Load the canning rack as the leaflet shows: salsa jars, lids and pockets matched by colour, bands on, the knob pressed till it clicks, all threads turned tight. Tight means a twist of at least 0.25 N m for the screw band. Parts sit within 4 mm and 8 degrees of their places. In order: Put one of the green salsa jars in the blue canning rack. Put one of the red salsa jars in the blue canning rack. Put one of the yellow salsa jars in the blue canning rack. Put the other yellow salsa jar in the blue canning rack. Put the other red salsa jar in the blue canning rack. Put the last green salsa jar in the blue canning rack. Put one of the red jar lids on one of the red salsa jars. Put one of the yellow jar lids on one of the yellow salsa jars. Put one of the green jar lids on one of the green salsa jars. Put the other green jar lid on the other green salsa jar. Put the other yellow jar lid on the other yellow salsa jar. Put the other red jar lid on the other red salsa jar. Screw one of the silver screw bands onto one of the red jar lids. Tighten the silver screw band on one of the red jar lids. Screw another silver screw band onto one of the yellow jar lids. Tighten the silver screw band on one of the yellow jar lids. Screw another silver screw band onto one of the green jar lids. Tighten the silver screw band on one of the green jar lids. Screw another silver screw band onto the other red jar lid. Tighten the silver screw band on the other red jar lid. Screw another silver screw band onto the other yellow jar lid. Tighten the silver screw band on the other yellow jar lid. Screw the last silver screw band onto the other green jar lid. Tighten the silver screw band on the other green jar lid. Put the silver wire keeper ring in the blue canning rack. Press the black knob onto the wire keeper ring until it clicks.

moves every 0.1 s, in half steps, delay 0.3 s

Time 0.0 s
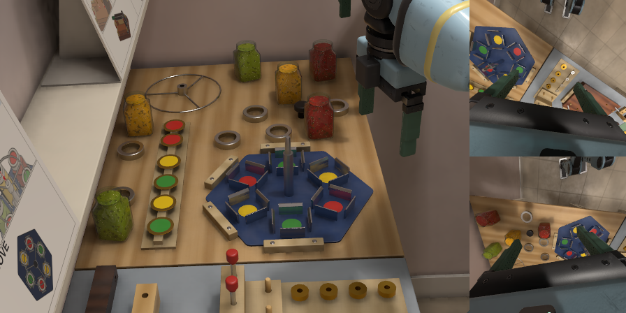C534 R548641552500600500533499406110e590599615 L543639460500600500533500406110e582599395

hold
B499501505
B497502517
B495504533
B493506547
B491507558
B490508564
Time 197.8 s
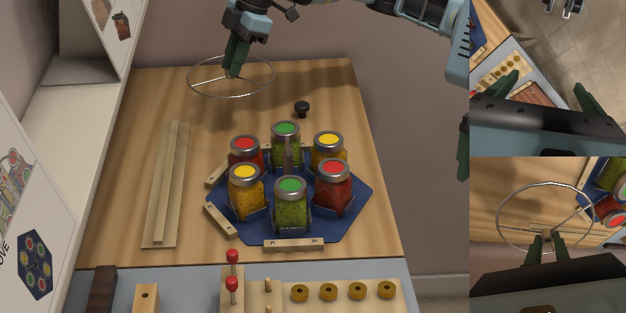C534 R486663558463591483544501410023e571642598 L573639419500600500567500426110e634598375

R547490393500468500500
R547494393500468500500
R546496396499468498500
R542502401499470498500
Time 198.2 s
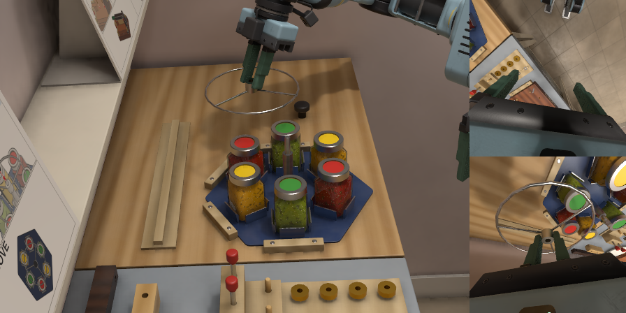C534 R497660535469591474564500423023e566640596 L573639419500600500567500426110e634598375

R538510410499474498500
R526512439500482500500
R513512468498490501500
R504510488
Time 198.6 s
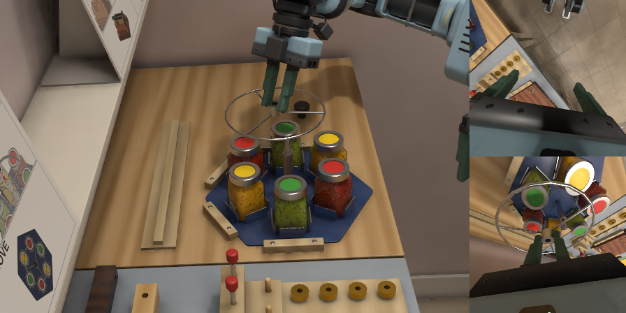C534 R506659512476592468581500441023e557638590 L573639419500600500567500426110e634598375

hold
R500500500
hold
hold
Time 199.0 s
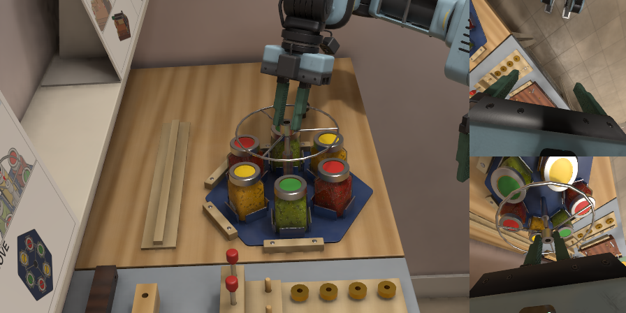C534 R510662503479591465586500449023e553636587 L573639419500600500567500426110e634598375

R501502502
R499506503
R499510503
R500510500
R500510500
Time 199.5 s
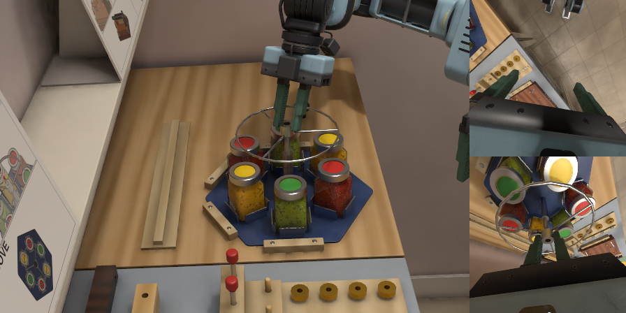C534 R510663503479591465586500448023e553636588 L573639419500600500567500426110e634598375

R500510500
R500510500
R500510500
R500510500
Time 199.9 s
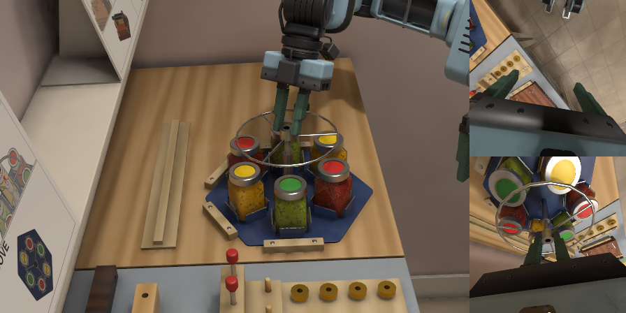C534 R510665503479591465586500448023e554637588 L573639419500600500567500426110e634598375

R500510500
R500508500
R500508500
R500510500
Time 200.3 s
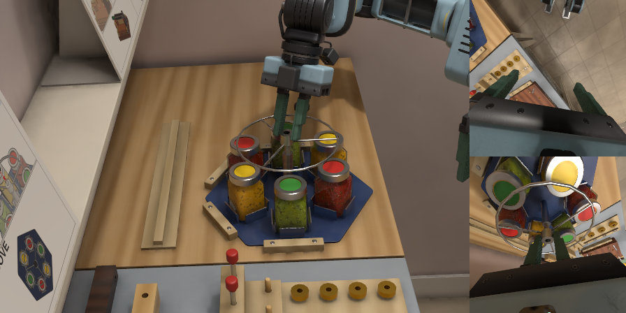C534 R510667503479591465586500448023e555637588 L573639419500600500567500426110e634598375

R500510500
R500510500
R501510502
R501510502
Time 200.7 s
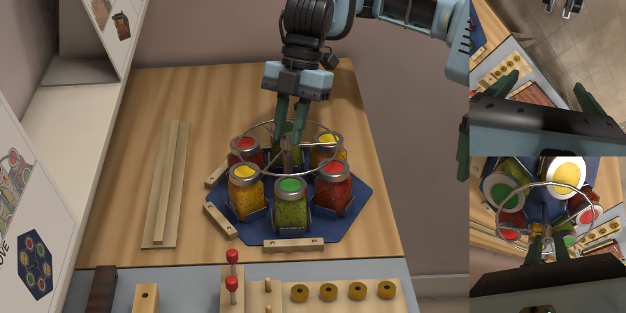C534 R510670503479591465586500448023e555637589 L573639419500600500567500426110e634598375

R500510500
R500508500
R500502500
hold
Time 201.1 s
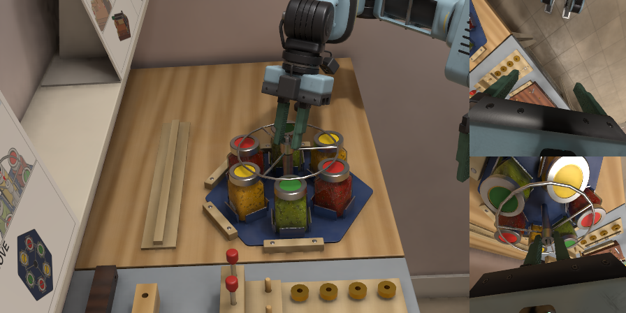C534 R510672503479591465586500448023e556638589 L573639419500600500567500426110e634598375

hold
R500500500500500500514
hold
hold
hold
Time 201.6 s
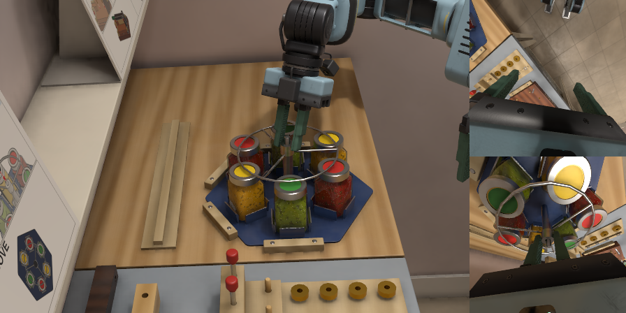C534 R510673503479591465586500448023e556638589 L573639419500600500567500426110e634598375

R500498500
R500486500
R500474500
R499474503
R501480513502506499517
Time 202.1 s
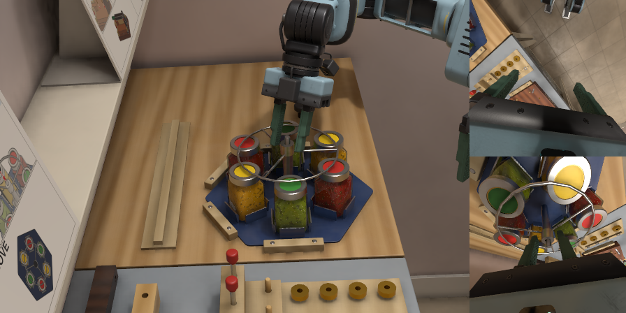C534 R510673503479591465586500448037e556638589 L573639419500600500567500426110e634598375

R507486545507520496500
R513490577511534491500e535508526
R516502598513544487500e549510533
R517514607515546486500e552512531
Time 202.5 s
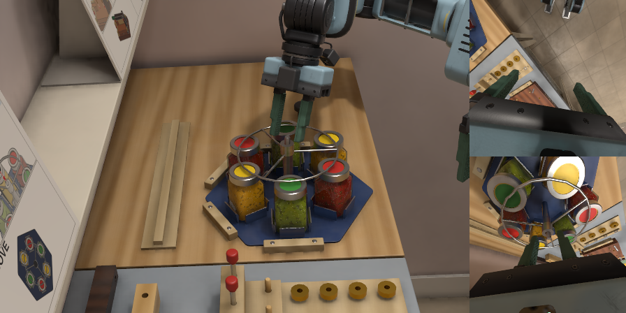C534 R510667504478591466585500447041e555638589 L573639419500600500567500426110e634598375

R517520610515548486500e557514531
R517524610512548485500
R517528607508546483500
R516532605508546483500
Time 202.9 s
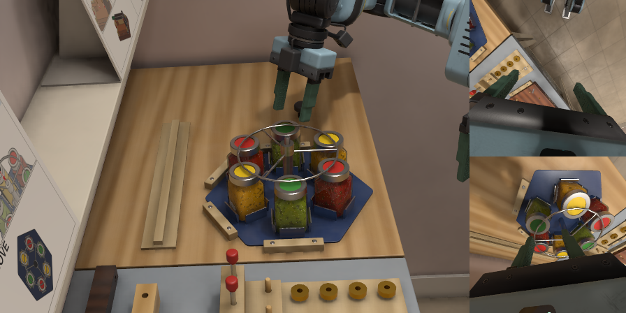C534 R514668524478596481565500424054e565640595 L573639419500600500567500426110e634598375

R515536604507546481500
R516540601506544482500e549496514
R513542593505538485500e548496513
R511542578503534486500
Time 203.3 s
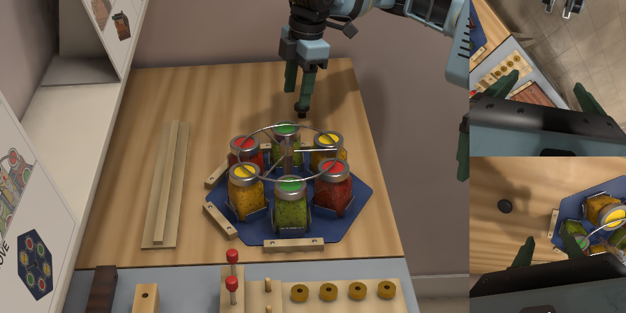C534 R518674548486599494534499406054e579643600 L573639419500600500567500426110e634598375

R507536550501522490500
R504526526501510494500
R501512509502504499500
hold
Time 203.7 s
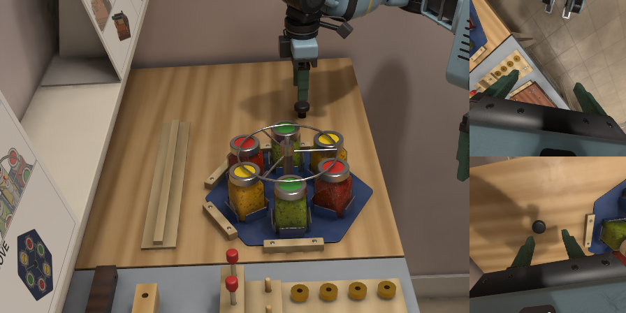C534 R521683568498600499503500400054e589644603 L573639419500600500567500426110e634598375

hold
R500502500
R500514500
R502526499
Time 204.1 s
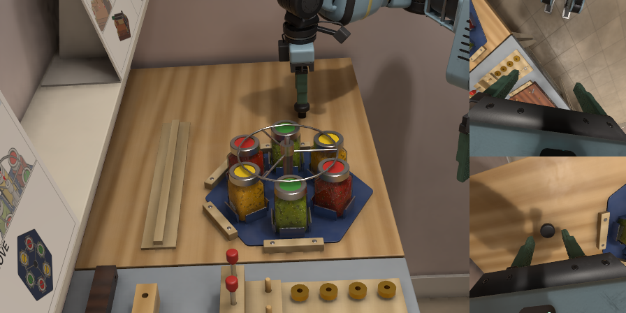C534 R522686572500600500498500400054e590644603 L573639419500600500567500426110e634598375

R500534500
R501538502
R500528500
R500514500
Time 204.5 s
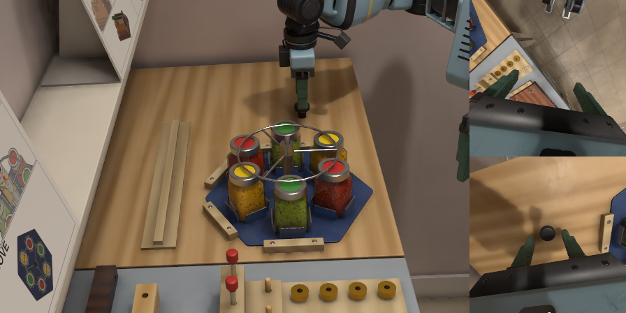C534 R522690571500600500499500400054e590645603 L573639419500600500567500426110e634598375

hold
R500502500
R500500500500500500470
R500500500
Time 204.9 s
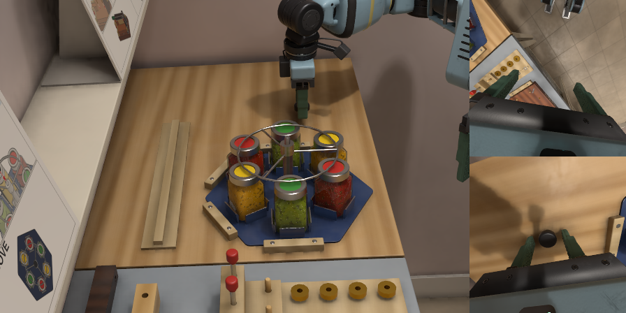C534 R522695572500600500499500400054e591646603 L573639419500600500567500426110e634598375

hold
hold
hold
hold
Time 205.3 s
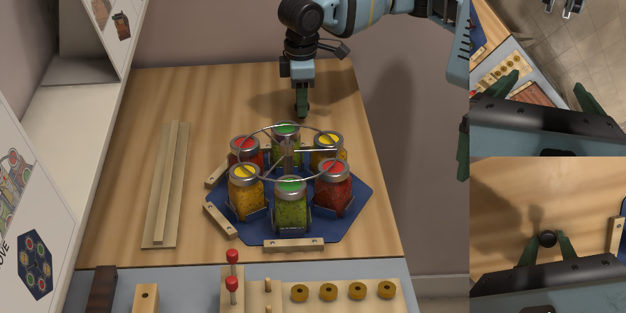C534 R522696572500600500499500400033e591646603 L573639419500600500567500426110e634598375

R500498500
R500490500500500500490
R500482500
R501476497
R499470491
R495452473
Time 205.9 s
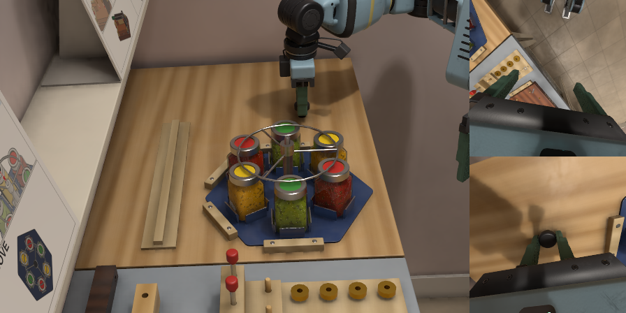C534 R522695572500600500499500400032e591646603 L573639419500600500567500426110e634598375

R492434453
R489432434e443480488
R488438420e433478483
R487444411e428482479
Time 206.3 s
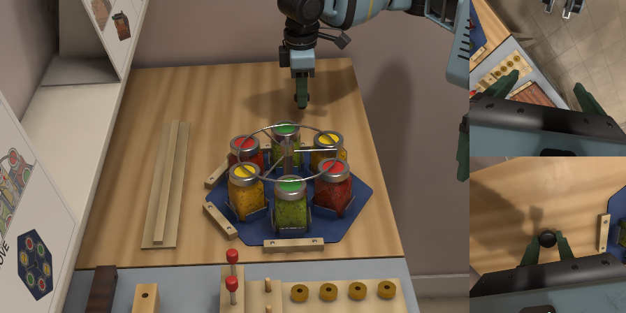C534 R521687569500600500498500400032e589645603 L573639419500600500567500426110e634598375

R486450410e424482472
R487456407
R486460405497500499500
R486464405
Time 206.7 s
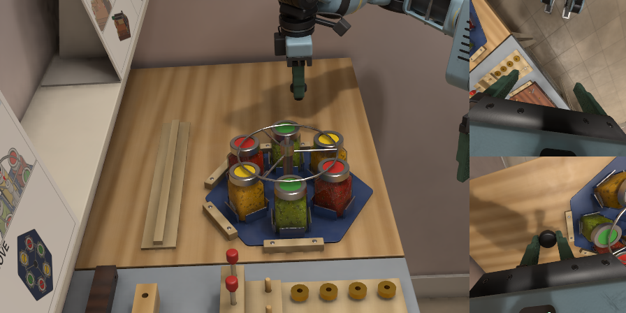C534 R519673552500600501499501400032e574641599 L573639419500600500567500426110e634598375

R486468402
R485474401
R485478401
R486486410
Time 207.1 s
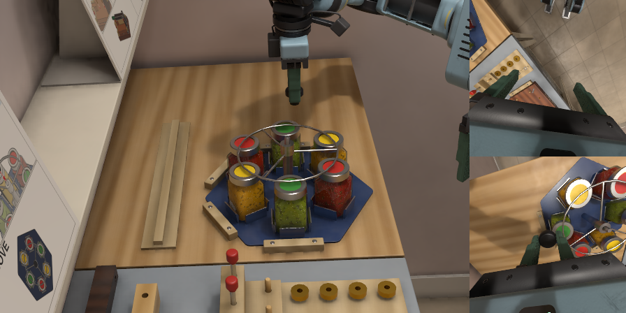C534 R515664532500600500498500400032e556636590 L573639419500600500567500426110e634598375

R487496423
R493506450
R498512478
R499508494
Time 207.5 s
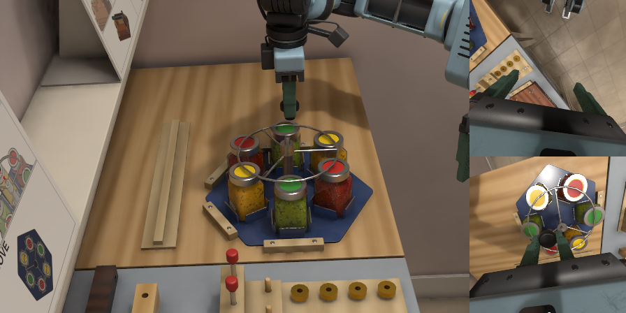C534 R511659510500600500498500400032e541630576 L573639419500600500567500426110e634598375

hold
hold
R500500500
hold
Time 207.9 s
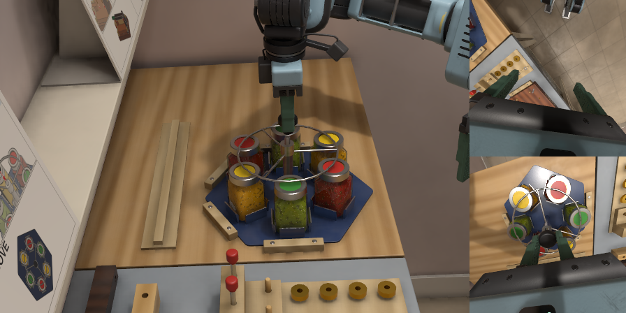C534 R510660503500600500498500400032e537629571 L573639419500600500567500426110e634598375

R499504503
R498510504
R499512503
R500510500
R500510500
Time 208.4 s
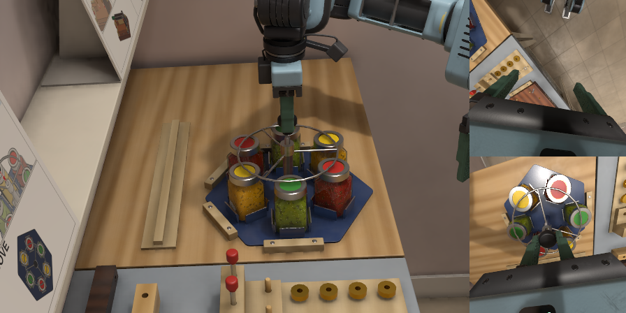C534 R510661504500600500498500400032e538629571 L573639419500600500567500426110e634598375

R500510500
R500510500
R500512500
R500512500
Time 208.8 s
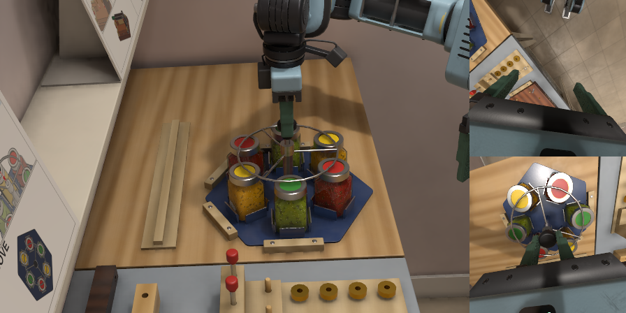C534 R510663504500600500498500400032e538630572 L573639419500600500567500426110e634598375

R500510500
R500506500
hold
hold
